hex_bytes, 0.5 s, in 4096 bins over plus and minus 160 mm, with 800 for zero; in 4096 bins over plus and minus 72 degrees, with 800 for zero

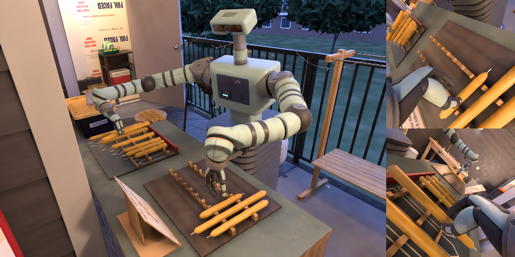R -372 536 1088, 16 98 -10, 59 -18 -79, 15, tips 13 25 104, 19 52 105, 4 53 105. L 60 543 637, 23 91 -34, 51 -41 -76, 28, tips 12 -19 104, 18 -60 105, 4 -59 105. Base. Camera 1468, -2 44 90, 100 4 0

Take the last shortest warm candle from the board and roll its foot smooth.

7EC7B69637FC788841FF98008008008008008008008008008097F0996800800800A7D800800800800800800800800800800800800
